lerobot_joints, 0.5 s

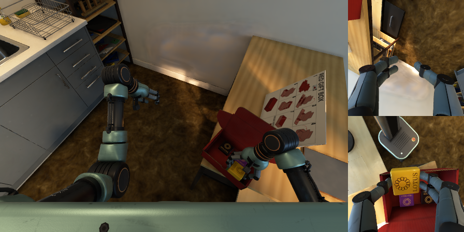R joints -18 27 124 42 -105 -26, 289 -261 942, -12 23 -97, 71 70 8, 53, tips 0 -36 145, 12 35 147, -12 35 147. L joints 22 -9 95 11 -99 -88, 577 105 1030, 28 -34 -90, 11 94 -32, 33, tips 0 26 145, 12 -24 147, -12 -25 147. Torso joints 858. Base. Head 0 57. Camera 123 -2 1606, 54 0 -84, 0 -100 0
{"right_j1.pos": -18.4, "right_j2.pos": 27.3, "right_j3.pos": 124.5, "right_j4.pos": 41.6, "right_j5.pos": -105.1, "right_j6.pos": -26.0, "right_grip.pos": 42, "right_thumb_x.pos": 0.0, "right_thumb_y.pos": -35.9, "right_thumb_z.pos": 145.3, "right_index_x.pos": 11.5, "right_index_y.pos": 34.6, "right_index_z.pos": 146.6, "right_middle_x.pos": -11.5, "right_middle_y.pos": 34.6, "right_middle_z.pos": 146.7, "left_j1.pos": 21.7, "left_j2.pos": -9.2, "left_j3.pos": 95.3, "left_j4.pos": 11.2, "left_j5.pos": -99.5, "left_j6.pos": -88.1, "left_grip.pos": 26, "left_thumb_x.pos": 0.0, "left_thumb_y.pos": 25.8, "left_thumb_z.pos": 145.3, "left_index_x.pos": 11.5, "left_index_y.pos": -24.2, "left_index_z.pos": 146.8, "left_middle_x.pos": -11.5, "left_middle_y.pos": -24.6, "left_middle_z.pos": 146.6, "t1.pos": 857.7, "forward.pos": 0.0, "left.pos": 0.0, "turn_left.pos": 0.0, "pan.pos": 0.0, "tilt.pos": 57.2}

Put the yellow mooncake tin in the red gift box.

{"right_j1.pos": -9.2, "right_j2.pos": 1.8, "right_j3.pos": 116.1, "right_j4.pos": 8.0, "right_j5.pos": -103.9, "right_j6.pos": -42.2, "right_grip.pos": 31, "right_thumb_x.pos": 0.0, "right_thumb_y.pos": -24.3, "right_thumb_z.pos": 143.0, "right_index_x.pos": 11.5, "right_index_y.pos": 25.1, "right_index_z.pos": 144.9, "right_middle_x.pos": -11.5, "right_middle_y.pos": 25.1, "right_middle_z.pos": 145.5, "left_j1.pos": 21.6, "left_j2.pos": -9.3, "left_j3.pos": 95.6, "left_j4.pos": 11.0, "left_j5.pos": -99.6, "left_j6.pos": -88.1, "left_grip.pos": 27, "left_thumb_x.pos": 0.0, "left_thumb_y.pos": 25.8, "left_thumb_z.pos": 145.4, "left_index_x.pos": 11.5, "left_index_y.pos": -24.6, "left_index_z.pos": 146.8, "left_middle_x.pos": -11.5, "left_middle_y.pos": -24.3, "left_middle_z.pos": 146.9, "t1.pos": 857.8, "forward.pos": 0.1, "left.pos": 0.0, "turn_left.pos": 0.0, "pan.pos": -0.1, "tilt.pos": 57.2}
